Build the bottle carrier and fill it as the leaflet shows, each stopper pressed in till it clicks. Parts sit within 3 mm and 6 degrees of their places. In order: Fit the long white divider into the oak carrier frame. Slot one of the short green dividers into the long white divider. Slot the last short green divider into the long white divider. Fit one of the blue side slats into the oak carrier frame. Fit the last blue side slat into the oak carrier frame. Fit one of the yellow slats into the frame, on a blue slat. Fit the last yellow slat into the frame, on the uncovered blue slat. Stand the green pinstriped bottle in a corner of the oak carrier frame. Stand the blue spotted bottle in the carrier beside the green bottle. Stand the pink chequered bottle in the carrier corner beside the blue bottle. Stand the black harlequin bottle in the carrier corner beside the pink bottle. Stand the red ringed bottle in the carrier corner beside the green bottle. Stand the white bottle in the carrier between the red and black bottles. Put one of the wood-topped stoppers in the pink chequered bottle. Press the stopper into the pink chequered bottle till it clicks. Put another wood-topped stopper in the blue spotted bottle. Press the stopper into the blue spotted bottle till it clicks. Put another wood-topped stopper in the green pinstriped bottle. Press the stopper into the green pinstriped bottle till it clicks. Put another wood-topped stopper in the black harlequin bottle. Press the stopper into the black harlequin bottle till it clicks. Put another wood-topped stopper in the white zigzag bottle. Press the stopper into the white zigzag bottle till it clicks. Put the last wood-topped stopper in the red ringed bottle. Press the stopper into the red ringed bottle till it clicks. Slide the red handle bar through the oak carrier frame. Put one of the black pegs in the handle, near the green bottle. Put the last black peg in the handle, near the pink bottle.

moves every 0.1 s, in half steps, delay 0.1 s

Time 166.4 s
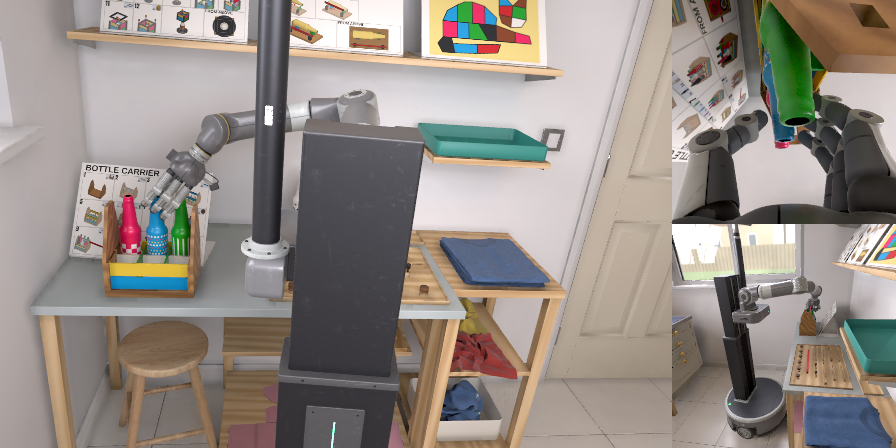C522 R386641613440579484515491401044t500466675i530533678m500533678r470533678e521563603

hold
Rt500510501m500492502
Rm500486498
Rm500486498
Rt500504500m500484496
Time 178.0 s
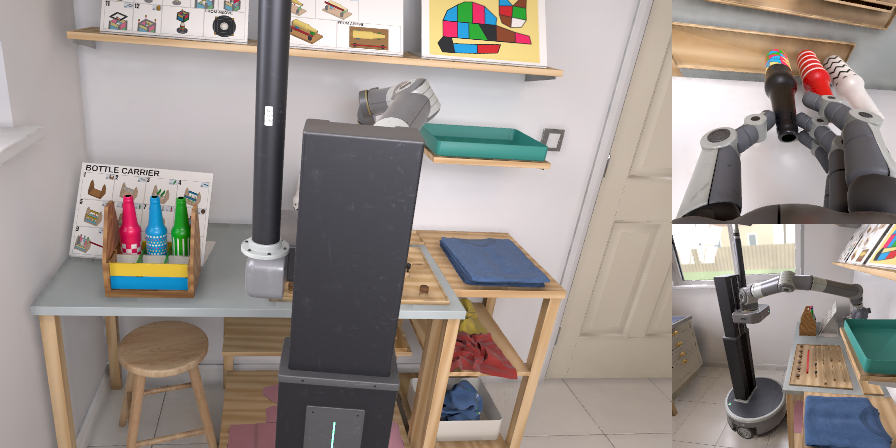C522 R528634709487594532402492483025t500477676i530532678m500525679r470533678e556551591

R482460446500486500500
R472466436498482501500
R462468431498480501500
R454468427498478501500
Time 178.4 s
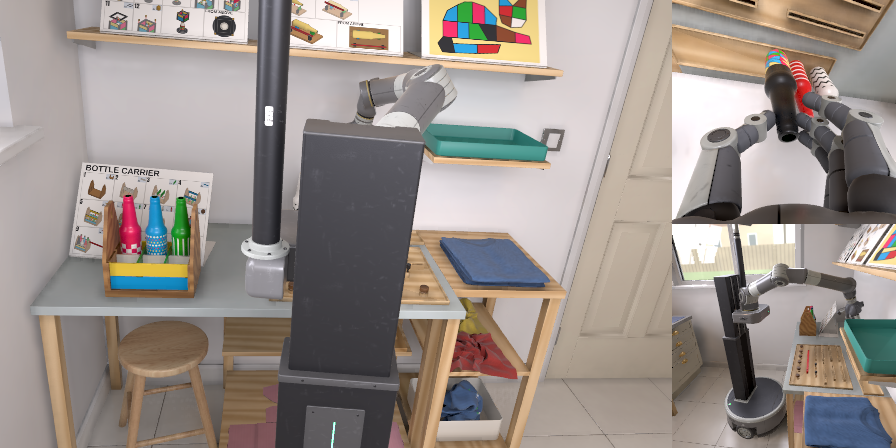C522 R524625697484594531404492473025t500477676i530532678m500525679r470533678e563541583

R443468428498476501500e519466465
R435466431497474502500
R429466436497472502500
R426466438497472502500
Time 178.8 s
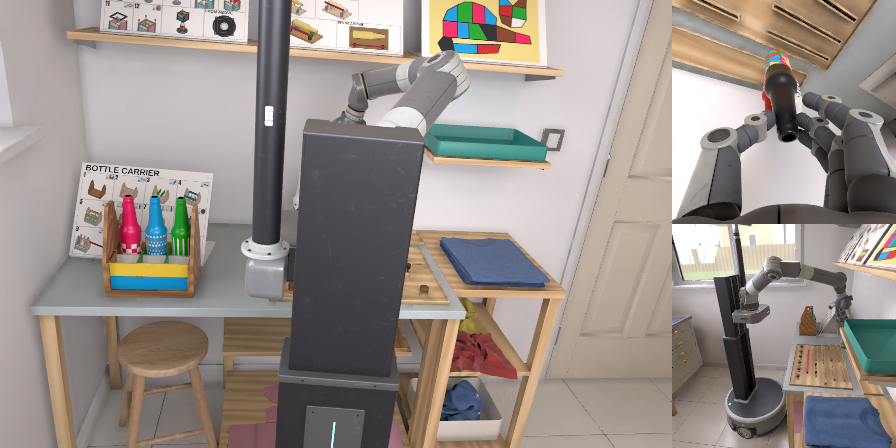C522 R511618681478594527411492456025t500477676i530532678m500525679r470533678e567532574

R424466440497474502500
R422464441497474502500
R422462441497476502500e494484492
R422458441498478504500
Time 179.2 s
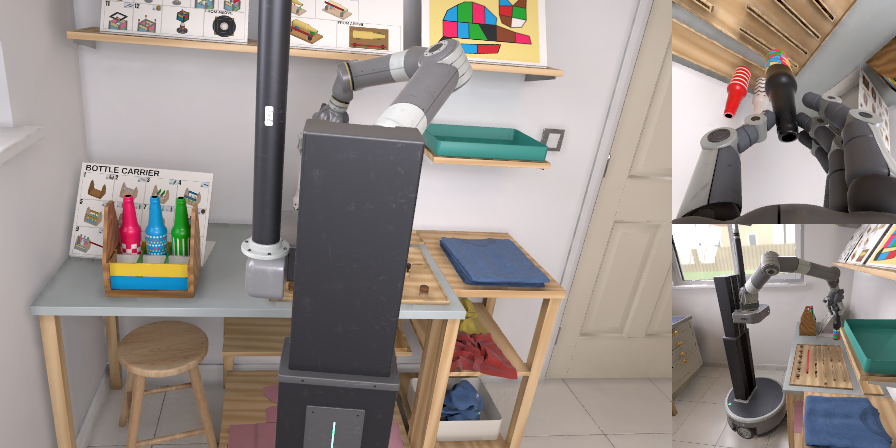C522 R495611668472594521421491439025t500477676i530532678m500525679r470533678e565526571

R425456441498480504500
R424456440498482501500
R424458440498484501500
R424460440498484501500
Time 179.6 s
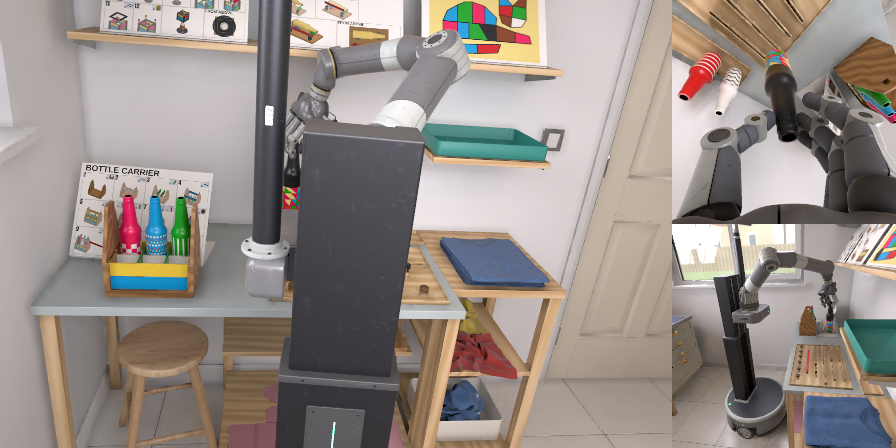C522 R477601654468593516432489428025t500477676i530532678m500526679r470533678e562521569

R426460438500486500500
R426458436500488500500e475480494
R426458436498490501500
R426460438498490501500
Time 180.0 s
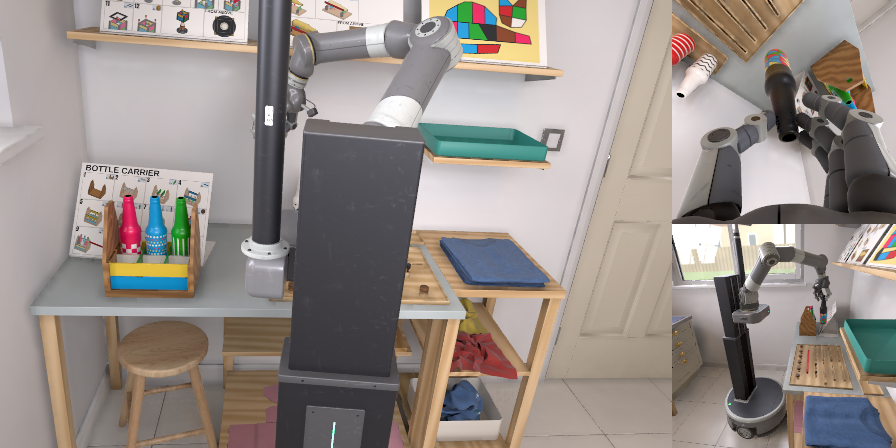C522 R460593640467593513440489421025t500477676i530532678m500526679r470533678e557515567

R426462438498490501500
R423464435498490501500
R424464437500490500500
R424466437500492500500
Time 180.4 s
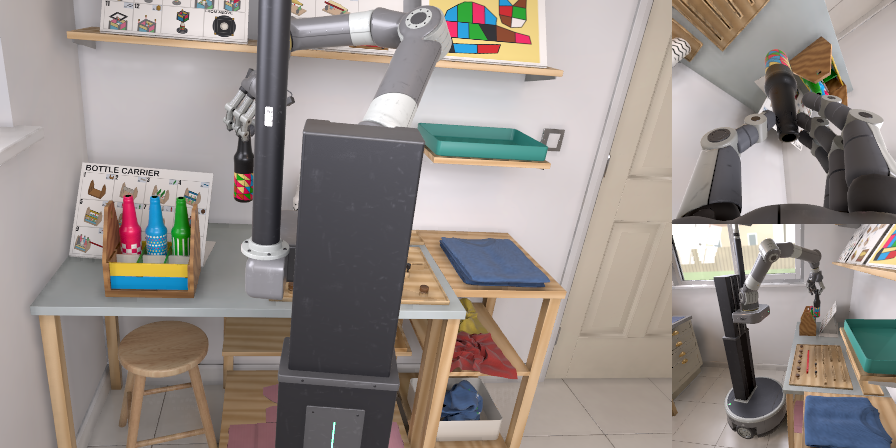C522 R443584626466593509446488417025t500477676i530532678m500526679r470533678e549510566

R422468436498492501500
R422472436498492501500
R420480440500490500500e453492511
R418490442500490500500
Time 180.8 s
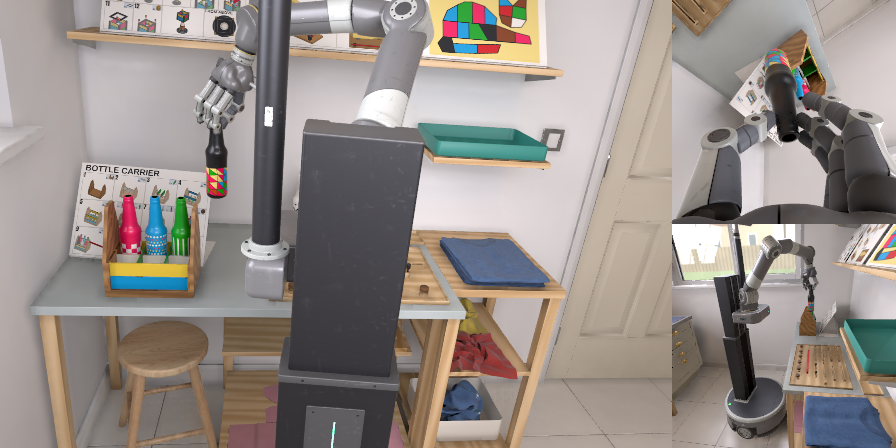C522 R426578612465594507451488414025t500478676i530532678m500526679r470533678e539505565

R416502446500492503500
R415512451500492503500
R416524458500492500500
R416536466501492502500
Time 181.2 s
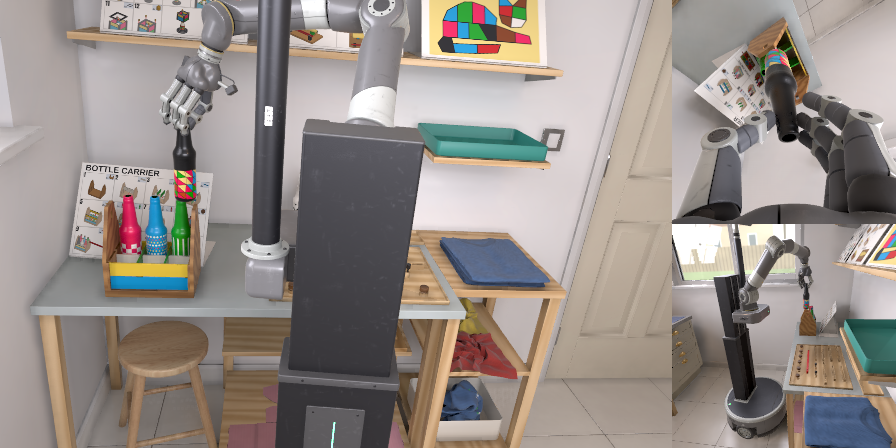C522 R407578600465594504457488410025t500478676i530532678m500526679r470533678e526505569

R418548472501492502500
R422556476501492502500e432534536
R426564486500492503500e433542538
R431568492500492503500e436542531
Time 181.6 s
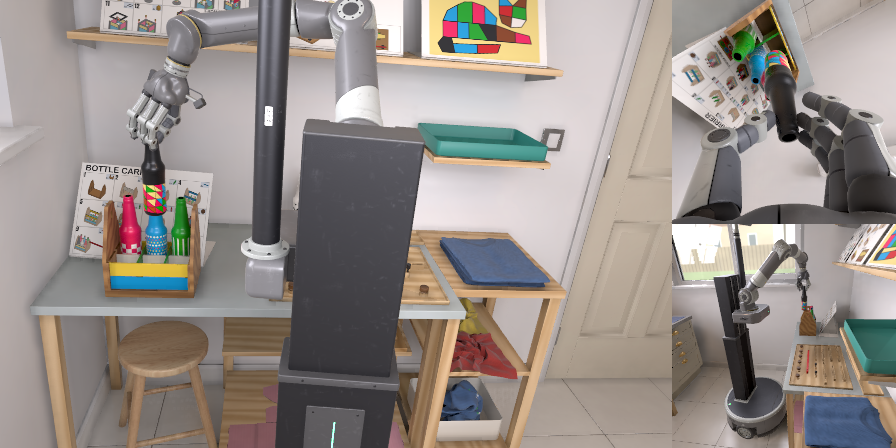C522 R388588593465594503463489408025t500478676i530532678m500526679r470533678e509510575

R440566498501492502500e442542526
R449564499501494502500e450540523
R461560502501496502500e460538520
R470552503501496502500
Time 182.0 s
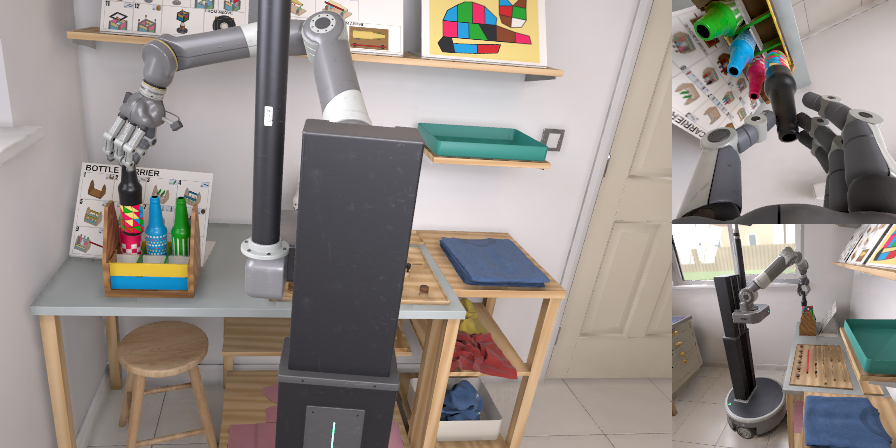C522 R374603592465594500468488406025t500478676i530532678m500526679r470533678e495519581

R480540503
R487530502500498503500
R494522502
R500516503
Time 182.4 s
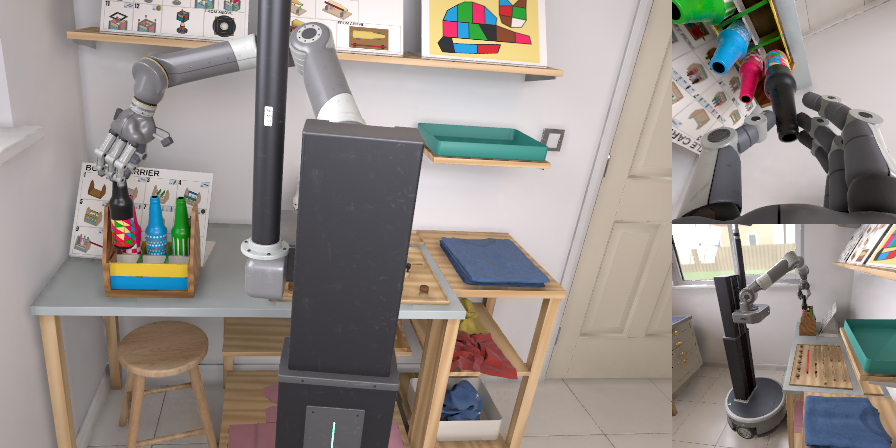C522 R369613592465593499470488405025t500478676i530532678m500526679r470533678e489526584

R500508500
R502502499
hold
hold
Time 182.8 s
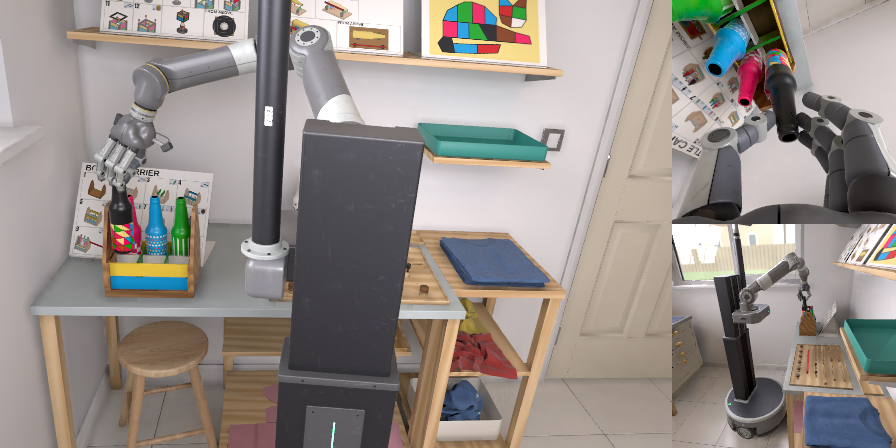C522 R368616592464593499471488405025t500478676i530532678m500526679r470533678e489527585

hold
R501504502
R502512503
R502518503
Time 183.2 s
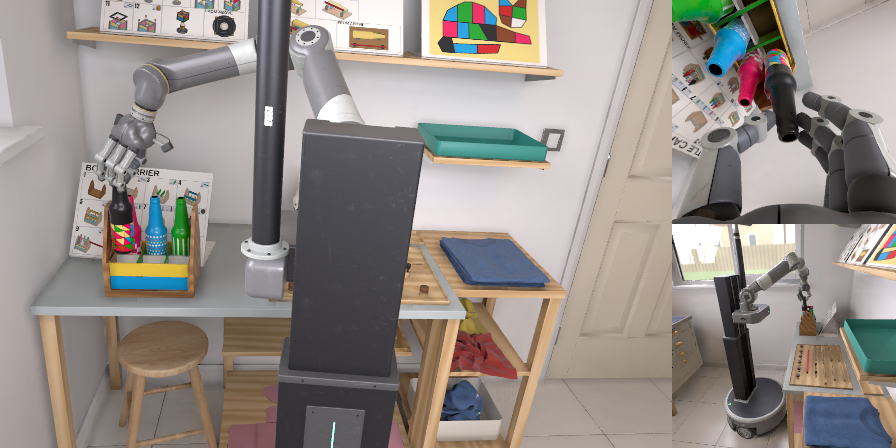C522 R368616592464593499471488405025t500478676i530532678m500526679r470533678e489527585

R503520500
R503524500
R501526502498500501500
R501528502
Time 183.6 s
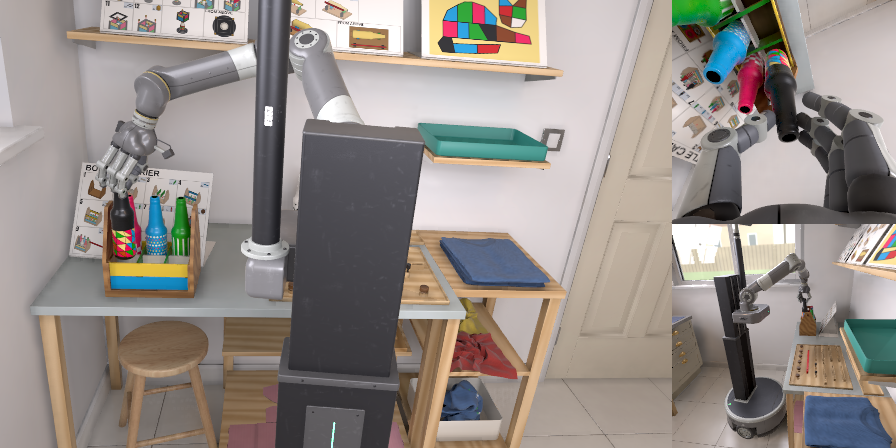C522 R369621593464593499471488405025t500478676i530532678m500526679r470533678e488529586

R501532502
R503542500
R503552500
R500552500
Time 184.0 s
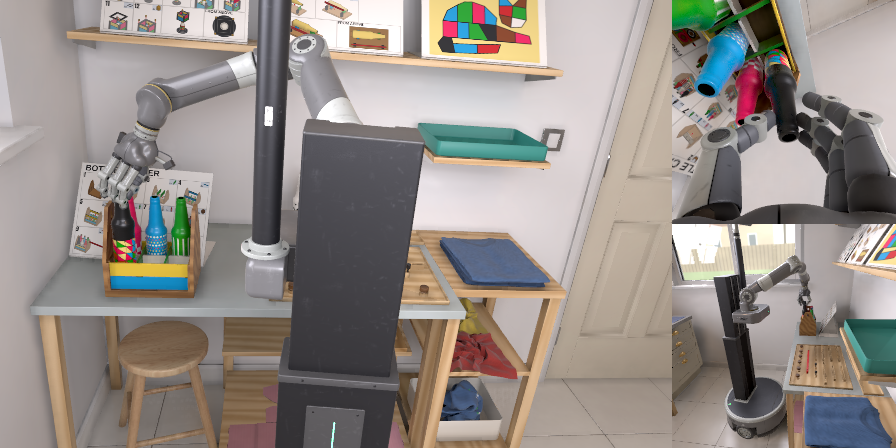C522 R369629593464593498471487405025t500478676i530532678m500526679r470533678e487532588

R502544499e494526512
R502530499e497520510
R503518500
R501508502
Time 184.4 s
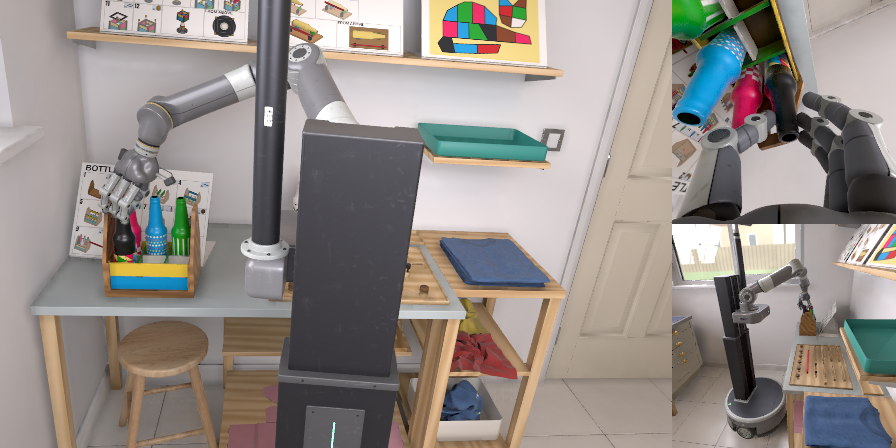C522 R369639593464593498471487405025t500478676i530532678m500526679r470533678e485538590

hold
R502500499
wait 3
R500502500t500499500m500490497
Rt500499500m500499500
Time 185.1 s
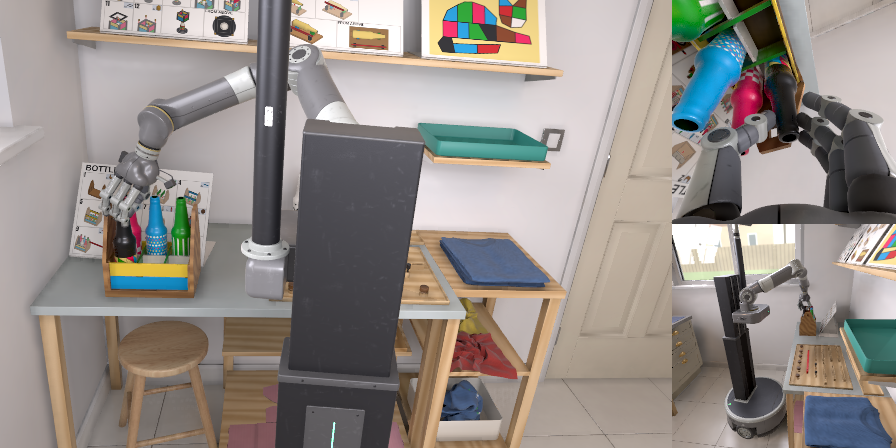C522 R369641593464593499471487405025t500478676i530532678m500526679r470533678e485538590

R500500500t500499500i500502500m500501500r500502500
Rt500499500i500503500m500503500r500503500
Rt500497500i500505500m500504500r500505500
R500498500t500489500i500506500m500507500r500506500
R500490500i500503500m500506500r500503500
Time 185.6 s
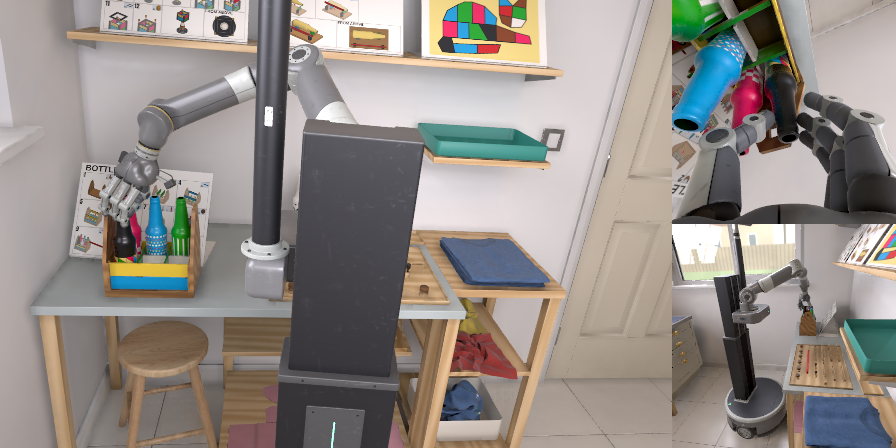C522 R369641593464593499471487405030t500475676i530535678m500528679r470535678e485538590

R500476500i500499500m500503499r500499500
R503452500i500495500r500495500
R506434505500502500500t500499499m500499499r500494499
R528438524499510498500r500496500
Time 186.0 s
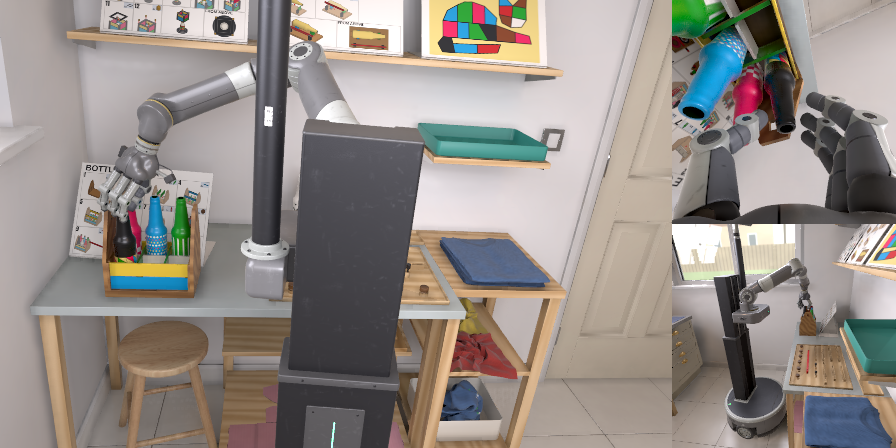C522 R369635593464593499471487405045t500465676i530536678m500533678r470537678e487535589

R554454544497518500500
R572472558498520501500r500499500
R580484565500520500500e570480502
R581490567500520500500
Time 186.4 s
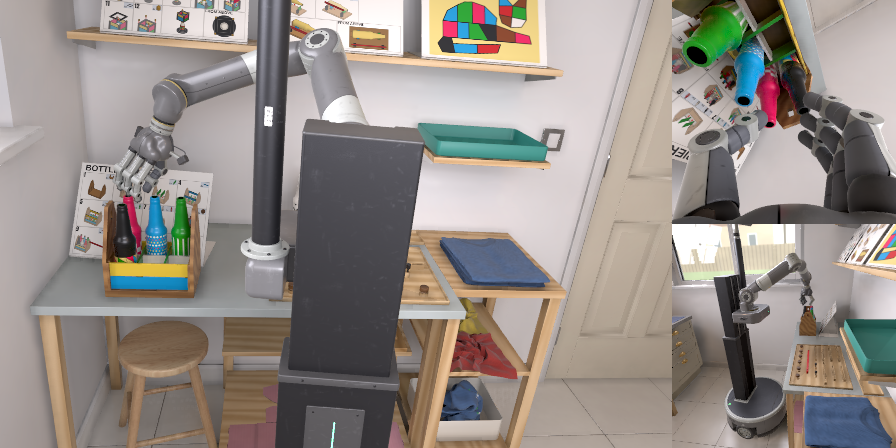C522 R380624602463593502460487409044t500465675i530533678m500533678r470533678e497527587

R579494568500518500500
R579496568500516500500
R581498567503516500500
R581498567503518500500
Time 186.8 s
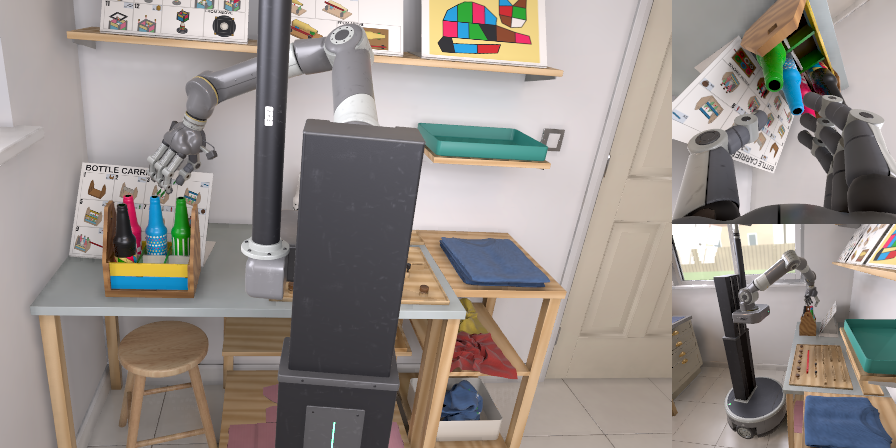C522 R398623617464593508448486416044t500465675i530533678m500533678r470533678e512524587

R581498567503518500500
R582500568502518499500e554500494
R580498570500516500500e552504496
R580498570501516502500e548500494
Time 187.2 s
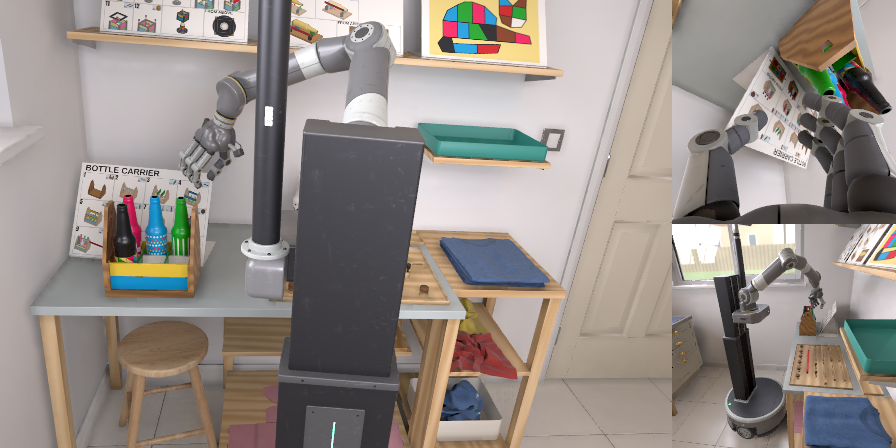C522 R416622632465592514437488424044t500465675i530533678m500533678r470533678e524522585

R579498568503518500500e542500493
R581500567503518500500
R581500567503516500500
R580500570503518500500
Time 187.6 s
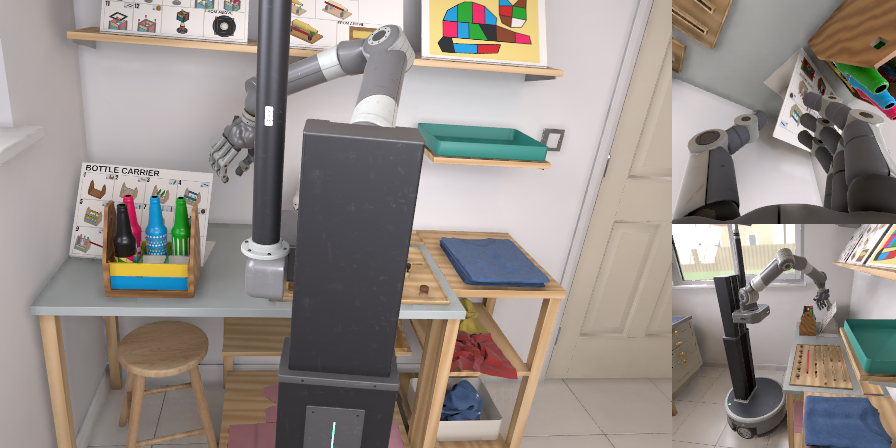C522 R434622648466592520427488432044t500465675i530533678m500533678r470533678e535523584

R580500570503518500500
R579500568502516499500
R581498567502518499500
R581500567504518499500
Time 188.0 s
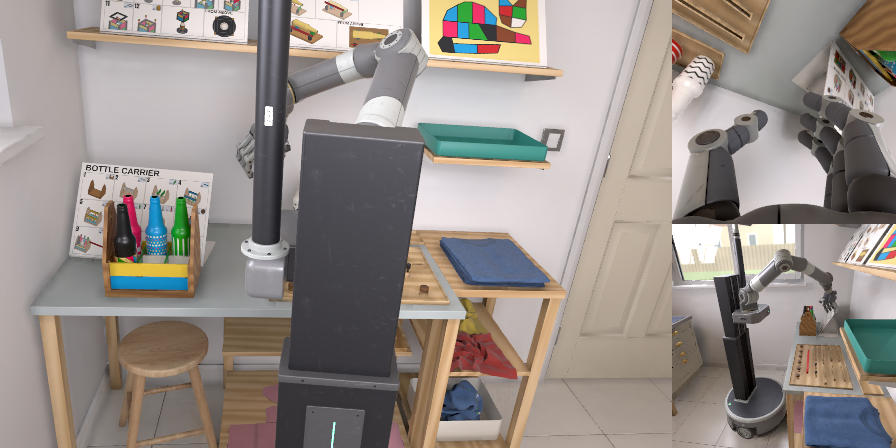C522 R452622663469592525419488442044t500465675i530533678m500533678r470533678e542524583

R579500568504518499500e527516502
R579500568503518500500
R582500568503518500500
R581502567504518499500
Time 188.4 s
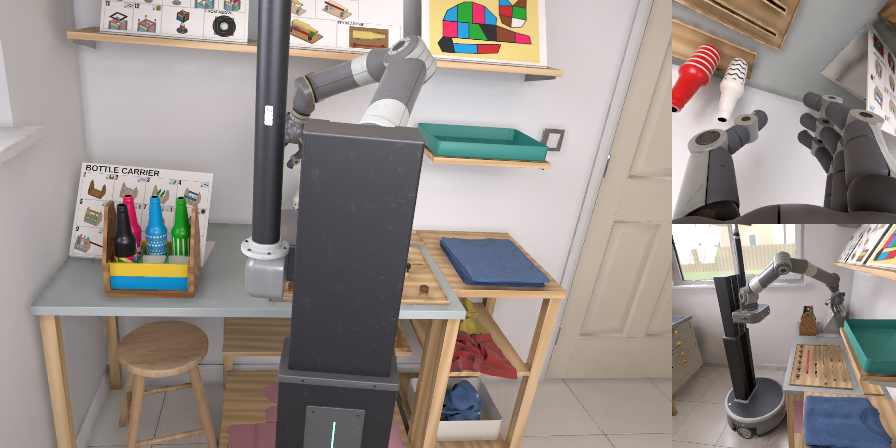C522 R470622678472591531412489454044t500465675i530533678m500533678r470533678e548528583

R579502568504518499500
R579504568503518500500
R579508568503518500500
R578512566504520499500
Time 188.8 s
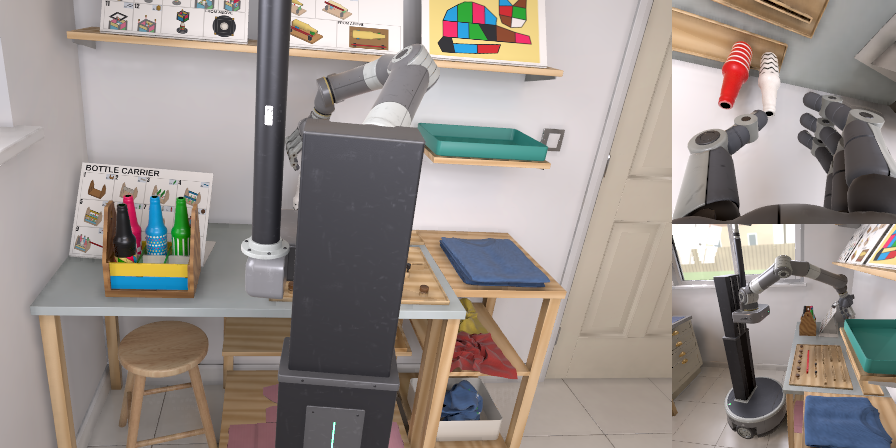C522 R488622693477590536407490466044t500465675i530533678m500533678r470533678e550533585

R573520563503522498500
R559532551503520498500e496536518
R539540535504516499500
R519528518503510500500
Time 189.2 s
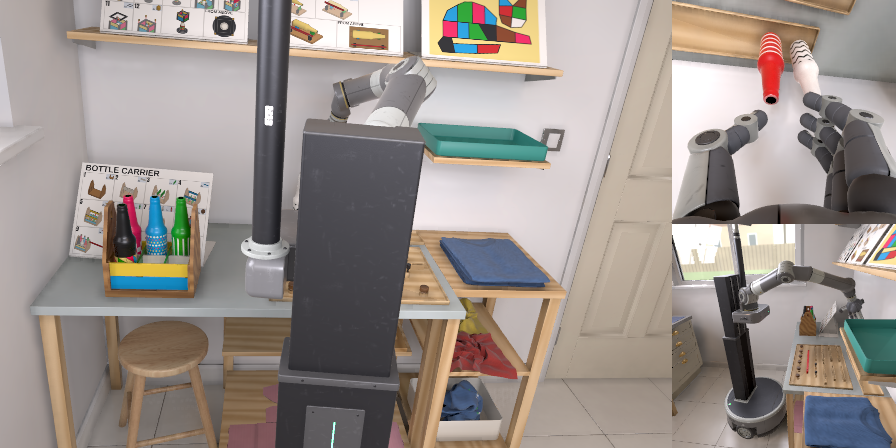C522 R504627707483590541402491480044t500465675i530533678m500533678r470533678e550540589

R504508505502504499500
R499502498
hold
hold
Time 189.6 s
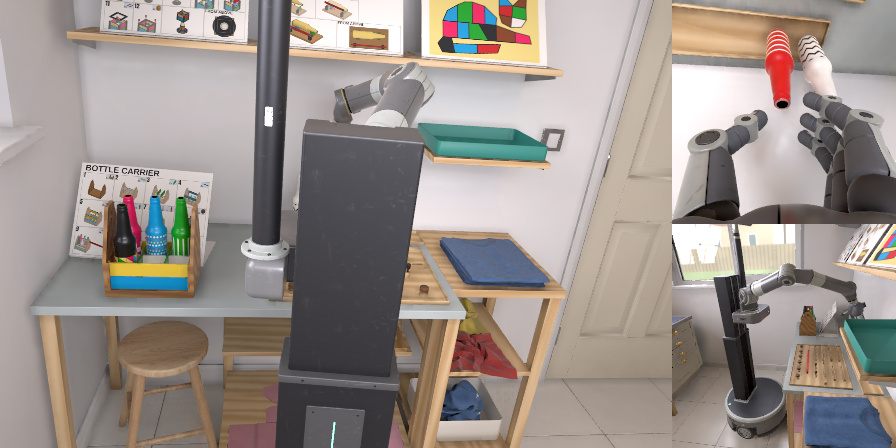C522 R507631709485589542402491485044t500465675i530533678m500533678r470533678e549543590

hold
R499514498
R502528499
R502534499
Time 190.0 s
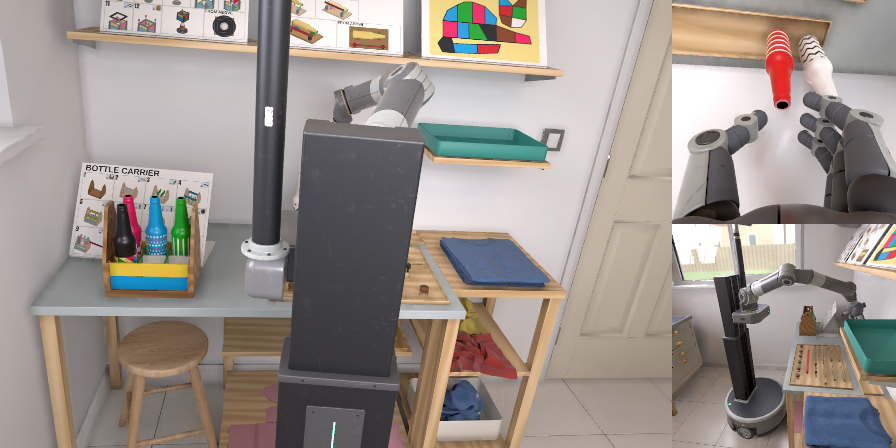C522 R507632709486589542402492485044t500465675i530533678m500533678r470533678e549543591

R500532500
R499530498
R499532498
R502530499
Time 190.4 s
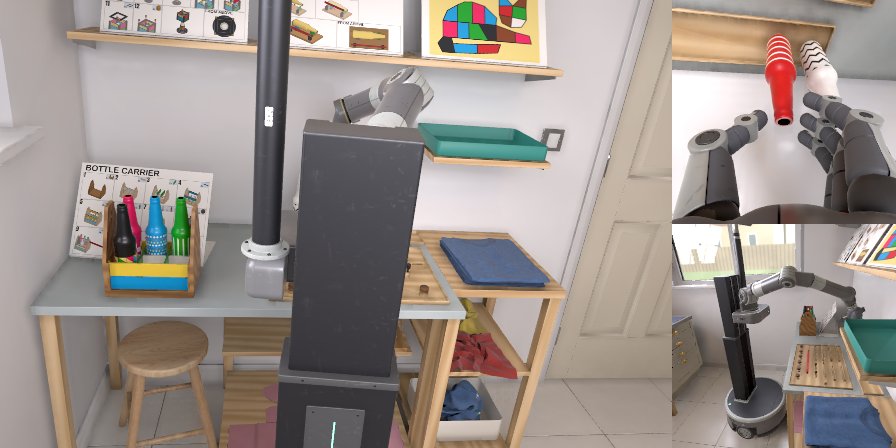C522 R507639709486589542402492485044t500465675i530533678m500533678r470533678e550546592

R500526500
R499514498
R499504498
hold
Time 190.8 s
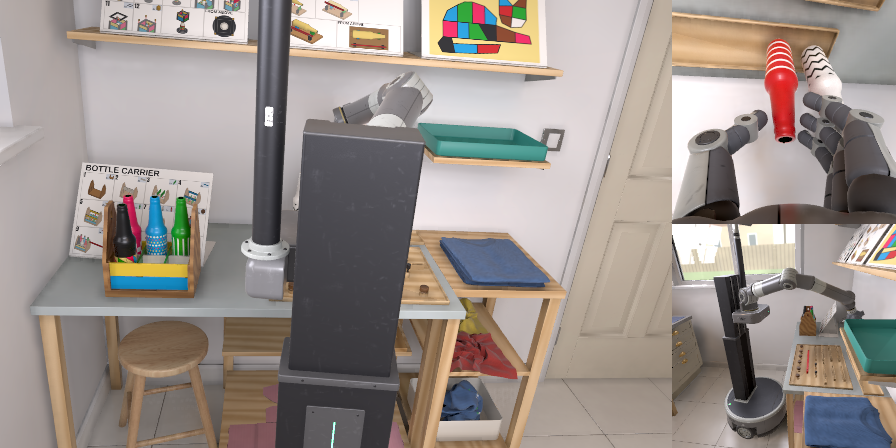C522 R507645709486589542402492485044t500465675i530533678m500533678r470533678e550549593

hold
Rt500509501m500490500
Rt500510500m500486498
Rm500486498
Rt500505500m500486497
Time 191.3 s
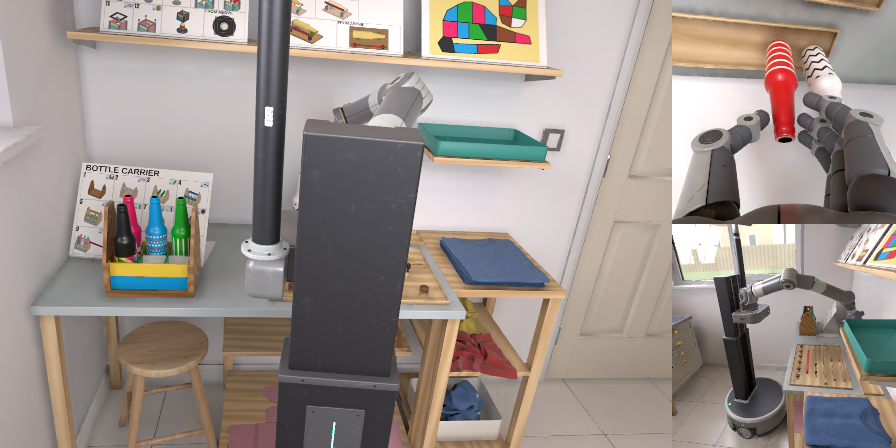C522 R507645709486589542402492485032t500470676i530533678m500526678r470533678e550549593

Rt500505500m500486496
Rt500508500m500486496
Rt500512498
Rt500515497
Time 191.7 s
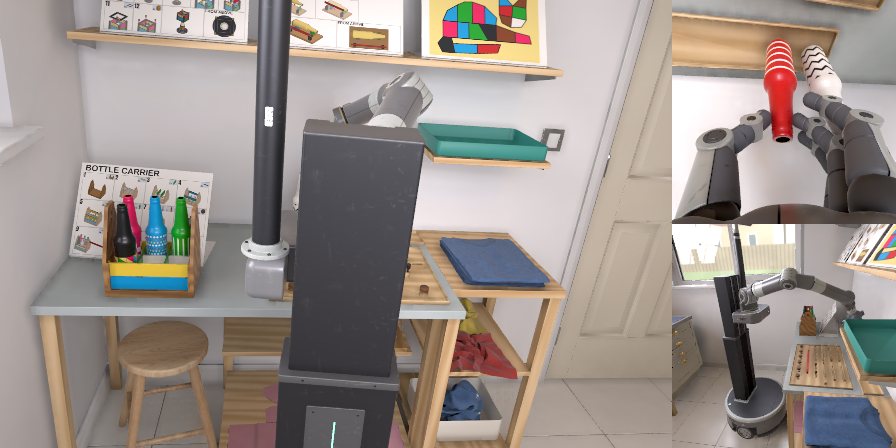C522 R507645709486589543402492485025t500471677i530533678m500520677r470533678e550549593

Rt500517495
Rt500518493
hold
hold
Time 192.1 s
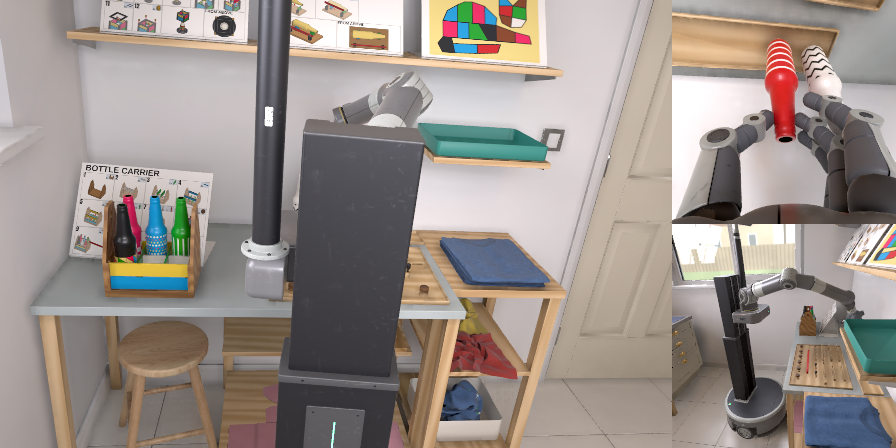C522 R507645709486589543402492485025t500476677i530533678m500524678r470533678e550548593

hold
R501494502
R500486500
R500472500
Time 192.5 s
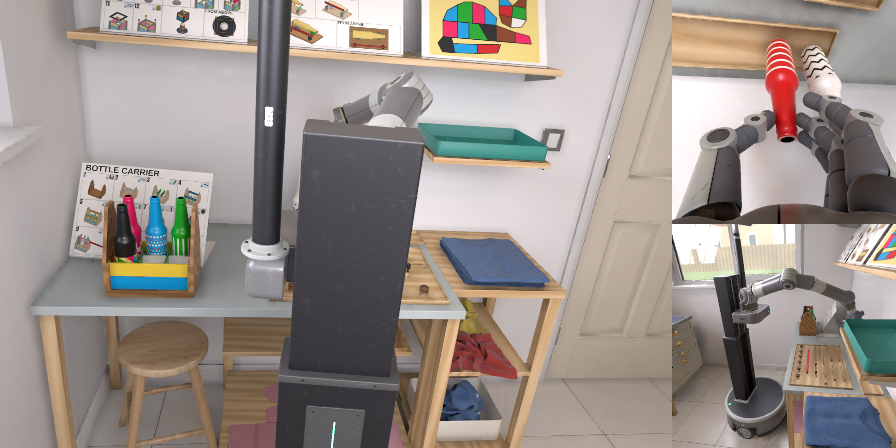C522 R507645709485589542402491485024t500477676i530533678m500525679r470533678e550549593

R500462497500502500500
R502460493500504500500
R502464486500504500500e508474487
R500468477500506500500e509468483
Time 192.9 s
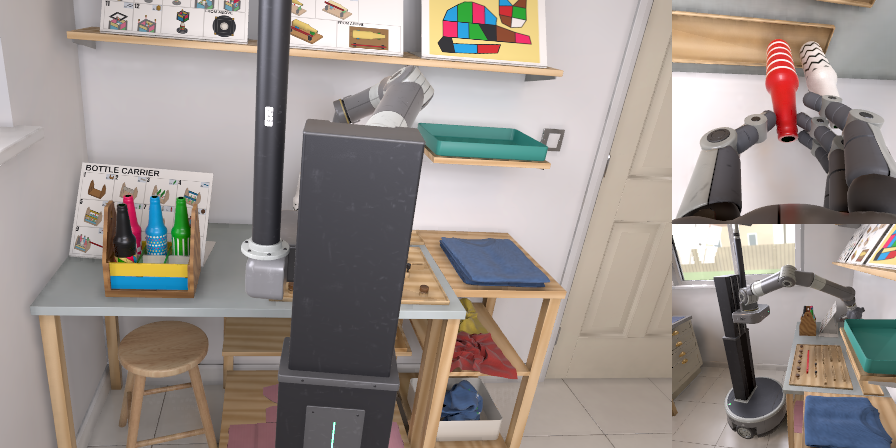C522 R507638708486589543401491486024t500478675i530533678m500526679r470533678e550544591

R500472467500508500500e506460478
R493474455500510500500e502450473
R485478444499512498500
R479480433499514498500
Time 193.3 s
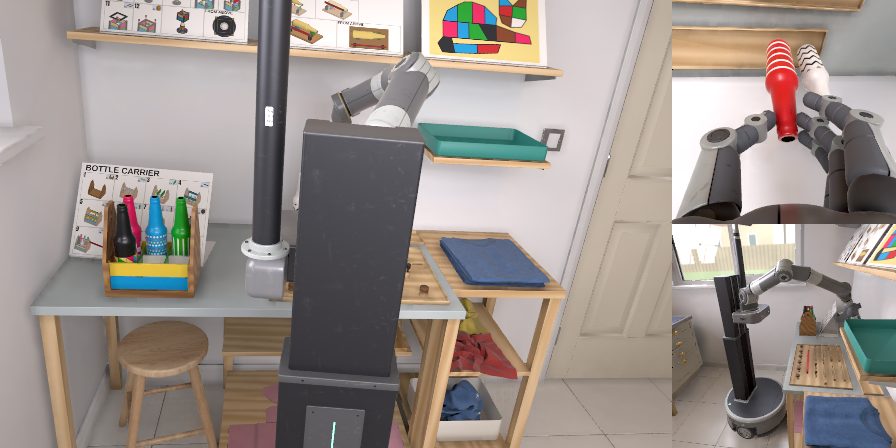C522 R507632701489589544401491492024t500478675i530533678m500526679r470533678e551535586

R472480423498514501500
R464480417498514501500
R457480414499514498500e467434457
R449480413499514498500
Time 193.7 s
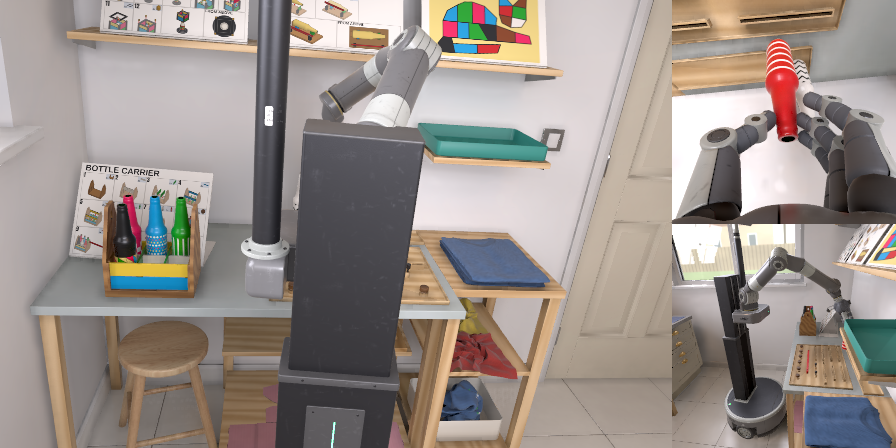C522 R501628685493589545400491503024t500478675i530533678m500526679r470533678e547520577

R443482412498514501500
R442482411498514501500
R443480412497514500500
R442478414497514500500
